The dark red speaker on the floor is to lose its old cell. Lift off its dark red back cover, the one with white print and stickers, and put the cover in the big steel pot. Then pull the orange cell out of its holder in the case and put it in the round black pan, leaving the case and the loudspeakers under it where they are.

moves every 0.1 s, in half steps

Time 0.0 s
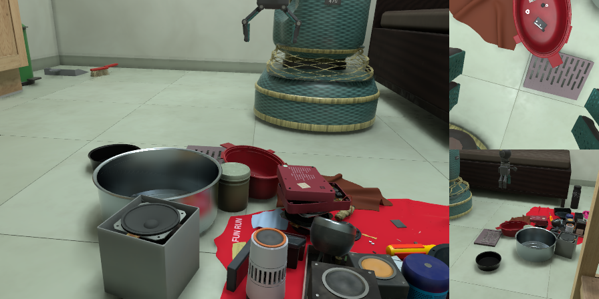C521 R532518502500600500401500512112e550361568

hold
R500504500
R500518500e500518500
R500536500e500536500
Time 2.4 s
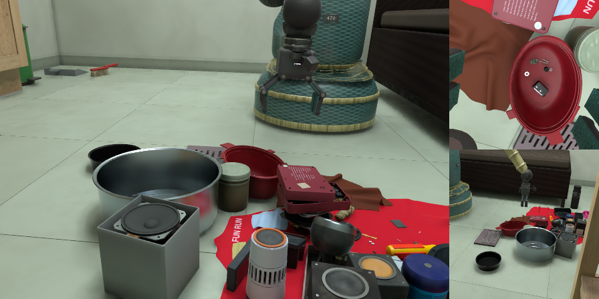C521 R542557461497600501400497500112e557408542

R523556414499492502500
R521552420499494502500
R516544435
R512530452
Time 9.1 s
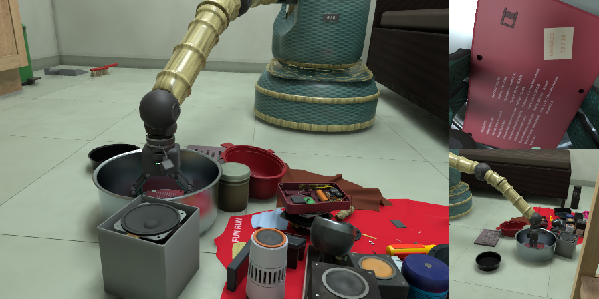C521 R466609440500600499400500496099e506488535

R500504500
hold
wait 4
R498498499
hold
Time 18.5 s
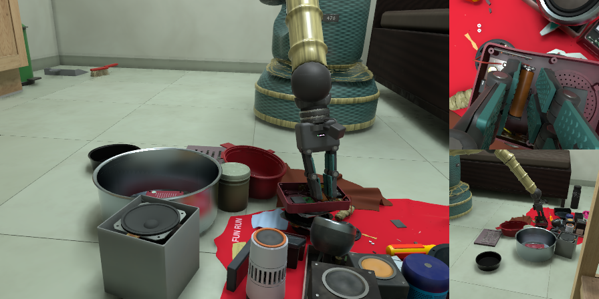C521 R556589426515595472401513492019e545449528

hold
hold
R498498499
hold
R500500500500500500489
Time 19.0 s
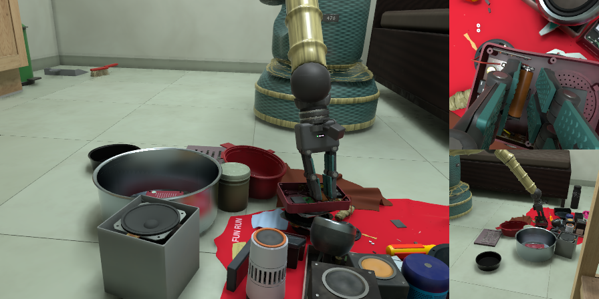C521 R555589426515595472401513492019e545449528

hold
hold
R500498500
hold
R500500500501500496500
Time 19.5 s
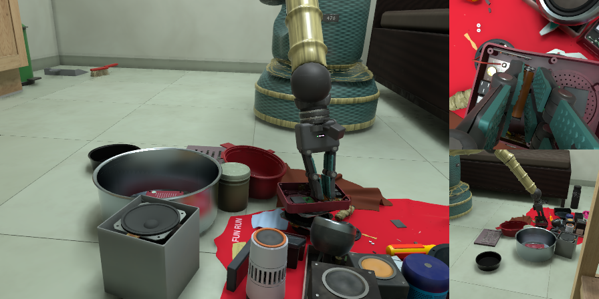C521 R556589426515595472401514492013e545449528

R497500500502500488500
R496500499502500486500
R497500500500500487500
R500500500499500492500
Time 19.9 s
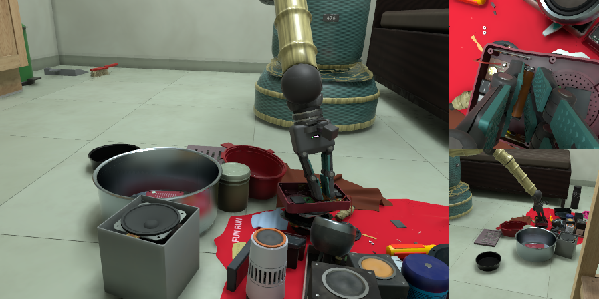C521 R555589426523594473403522493013e537451528

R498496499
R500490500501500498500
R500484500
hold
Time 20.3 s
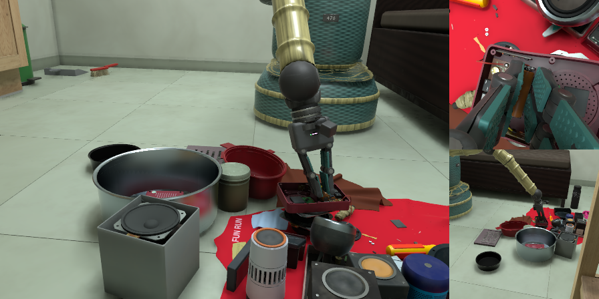C521 R555587426525593473403523493013e535450528

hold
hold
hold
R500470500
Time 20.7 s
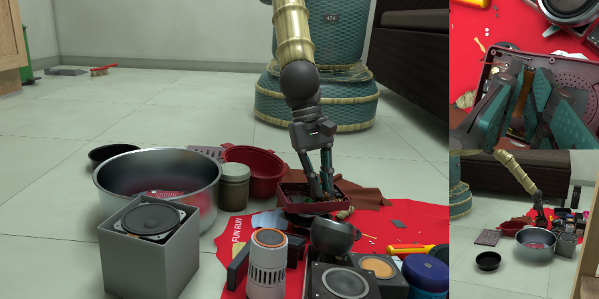C521 R555587426525593473403523493013e535450529

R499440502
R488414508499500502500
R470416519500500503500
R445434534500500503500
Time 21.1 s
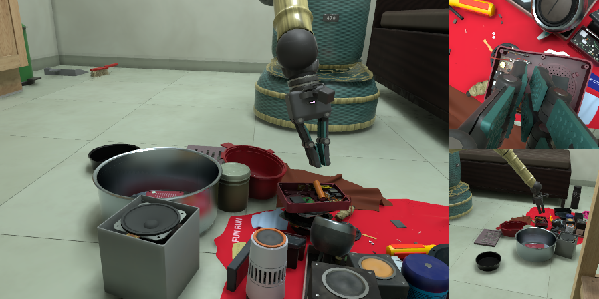C521 R550570429523593472403522493007e534435532

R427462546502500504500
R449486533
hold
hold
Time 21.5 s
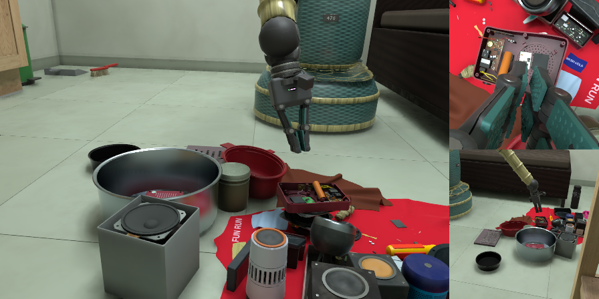C521 R542567434522594473402521493007e527427536

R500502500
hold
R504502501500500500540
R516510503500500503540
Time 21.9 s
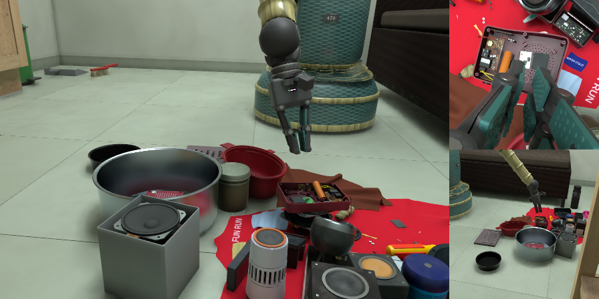C521 R542567435522594473402521493012e528428536

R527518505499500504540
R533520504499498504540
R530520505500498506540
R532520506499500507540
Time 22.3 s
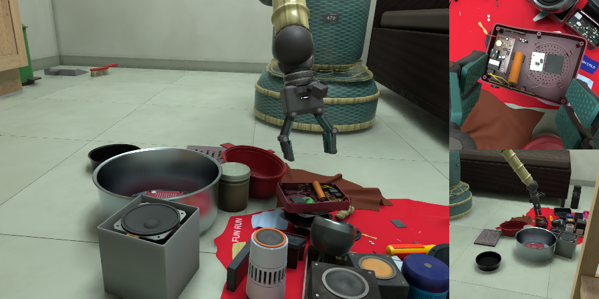C521 R549572436518595473402517492090e534429534

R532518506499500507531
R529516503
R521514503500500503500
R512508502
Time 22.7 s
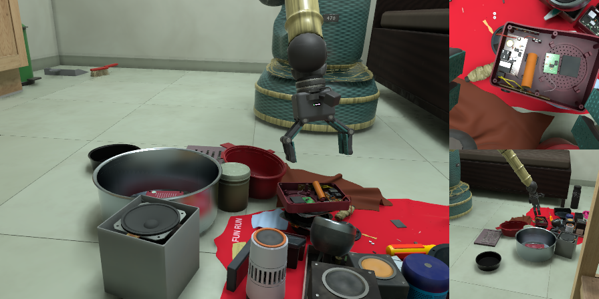C521 R555575436515595473401513492112e542430533

hold
hold
R502502491512496508460
R503506484522492514460
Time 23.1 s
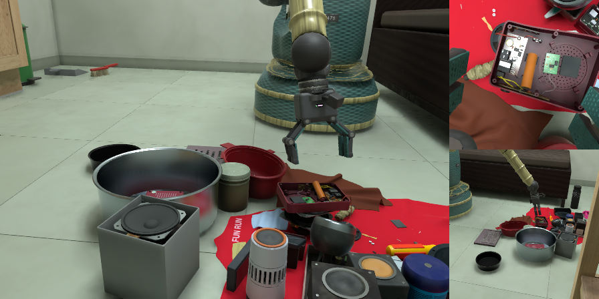C521 R555575435512597478401511491098e545432532

R506508484528490516460
R502506486528492516460
R505506485528492516460
R505510485528492516467
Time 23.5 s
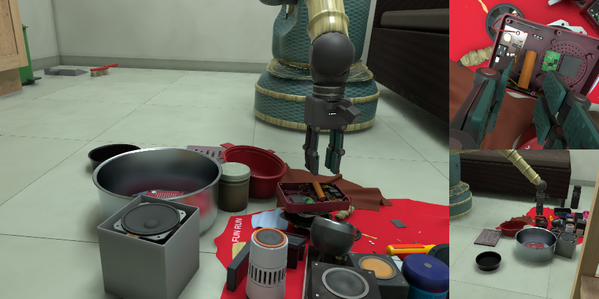C521 R555577432502600500401502485026e557444528

R503516487525492516500
R505522488522494514500
R502534491
R500544494503498503500
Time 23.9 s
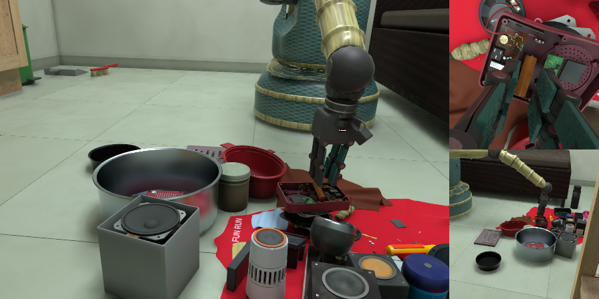C521 R556583430495599513402497482021e561463526

R497536497
R500526500
R498516499
R500514500
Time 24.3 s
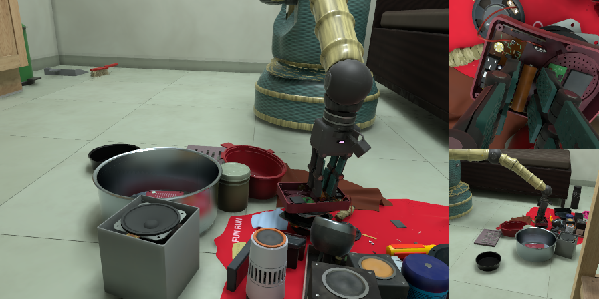C521 R556588429494599513402497481021e561469526

R499510502
R500502500
hold
hold
R500498500500500500487
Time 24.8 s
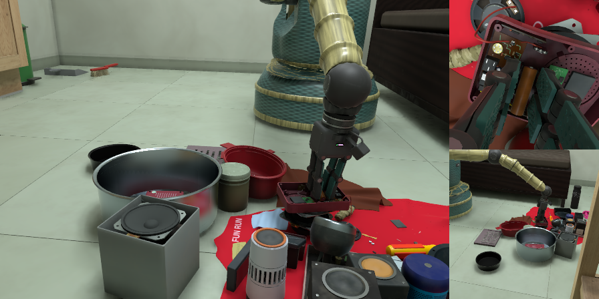C521 R556589430494599513402497481021e561470526

hold
hold
hold
R500498500
R500486500
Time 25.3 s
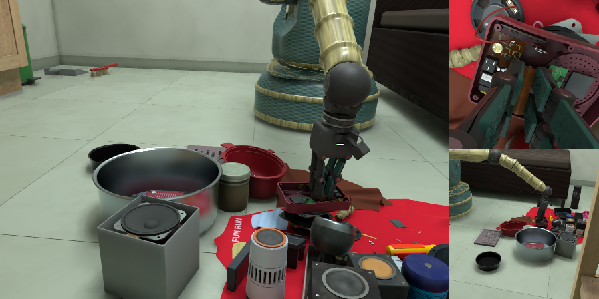C521 R556589430494599513402497481013e561470526

R502476501
R502478501
hold
R500500500
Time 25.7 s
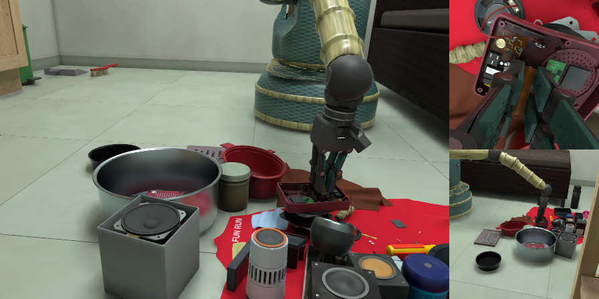C521 R556586430494599513402497481013e561466526

hold
R500494500
R500472500
R499444502
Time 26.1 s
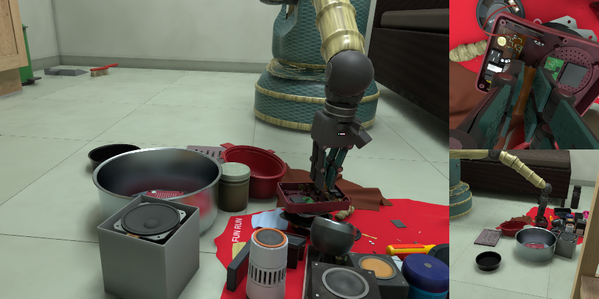C521 R556583430494599513402497481013e561464526

R482422511
R462420526497500500500
R438440539494500498500
R419468549494500498500
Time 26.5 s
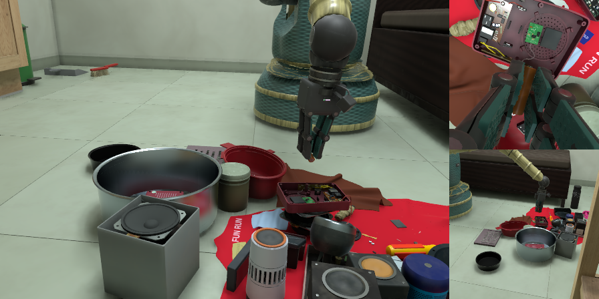C521 R546568436495599509402497481013e558443529

R408490553494500498500
R406496554494500498500
R406500554494502498500e446450517
R406500554494502498500
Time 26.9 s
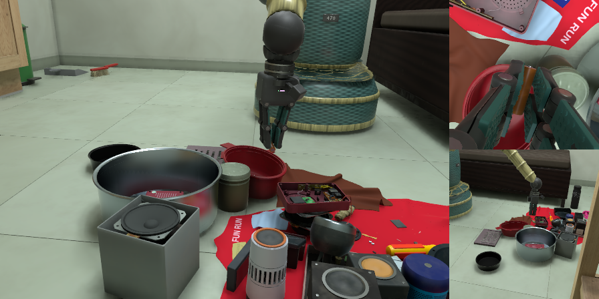C521 R526567448497600504402498482013e546430533

R406500554493500499500
R406500554493500499500
R409500554493500499500
R408500556491500498500
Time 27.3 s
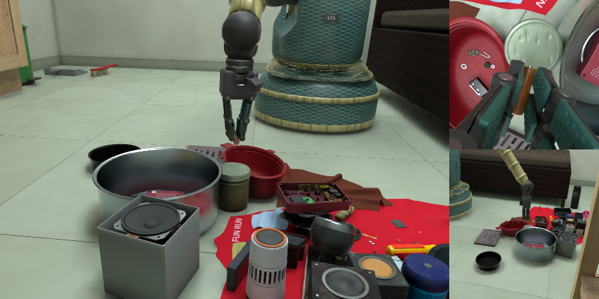C521 R506567460498600498402498482013e532421538

R406500554491500498500
R406500554491500498500
R406500554493500499500
R406500554493500499500
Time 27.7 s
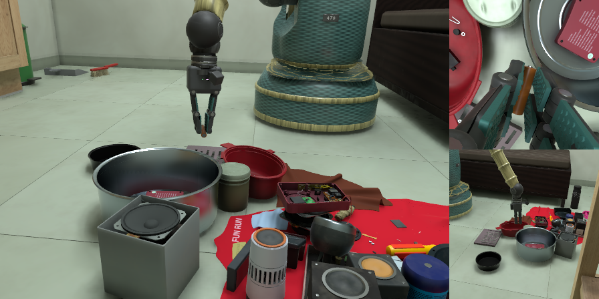C521 R486568472499600491402498482013e513415546

R408500556493500496500
R408500556493500496500
R406502554491500498500
R408508556493500499500
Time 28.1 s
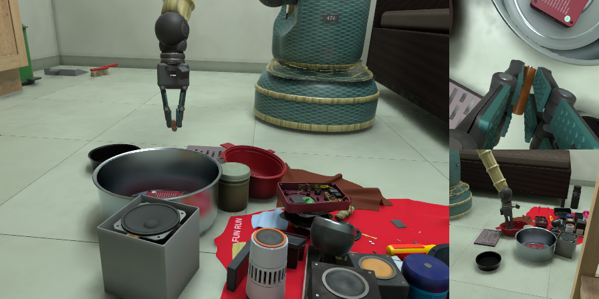C521 R466568484502599485402499482013e493413556

R408514556493502499500
R409520554493502499500
R411528553491500498500
R412534551491500498500
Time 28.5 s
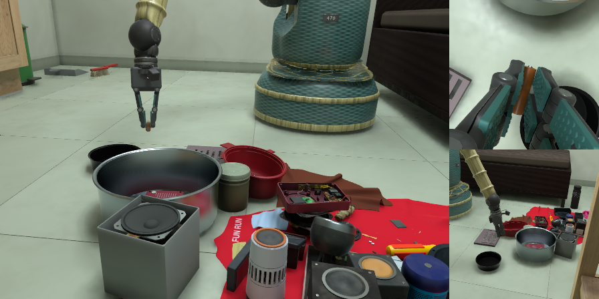C521 R446573496503598479401500483013e474416569

R415540551493500499500
R419546549494500500500
R422550549497500500500
R427548546
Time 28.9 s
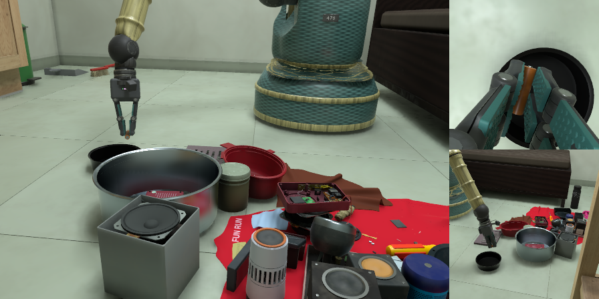C521 R429584507504597476402500483013e457426580

R440538536
R457528526
R477512512
hold
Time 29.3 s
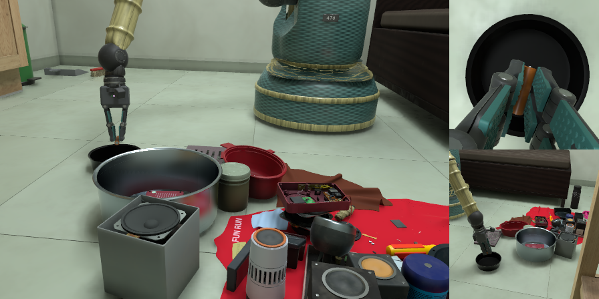C521 R421589511504597476401500483013e451433585

R500498500
hold
R500502500498500499500
R497516495
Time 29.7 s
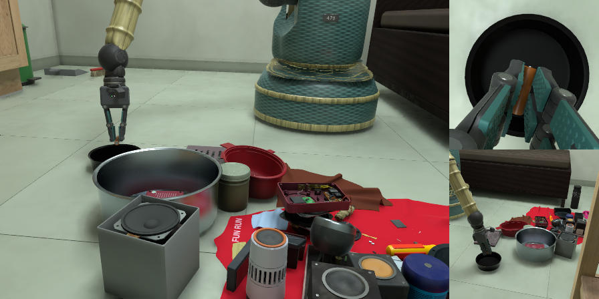C521 R421590511504597476401500483013e450434586

R491536489
R489552488
R494556492
R497550495
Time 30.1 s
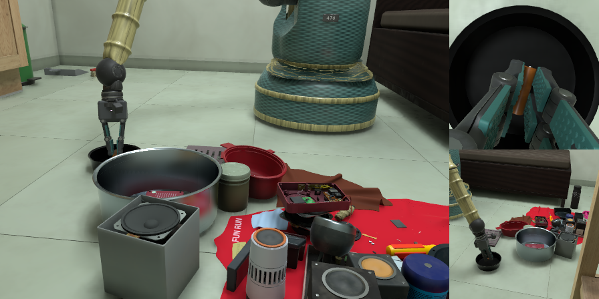C521 R419601509504597476401500483013e449444583

R498540499
R500528500
R500520500
R500510500
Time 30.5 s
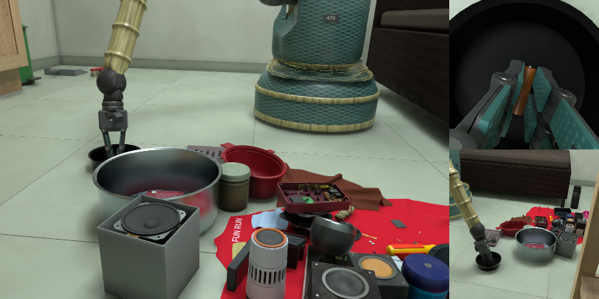C521 R419607509504597476401500483013e448450582

hold
hold
R500502500500500500529
hold
hold
